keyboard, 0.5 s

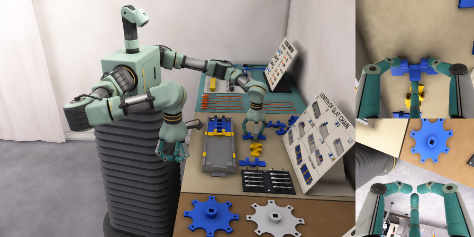R -33 593 858, 0 100 0, -27 0 -96, 12, tips 0 -14 132, 12 7 132, -12 7 133. L 357 793 1346, 0 100 0, 92 0 40, 59, tips 0 38 146, 33 -21 146, -31 -17 146. Base. Camera 807, -2 45 89, 100 4 0

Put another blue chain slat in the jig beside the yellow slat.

L> a1 r37 x18 index 1 3 0 middle 0 0 1
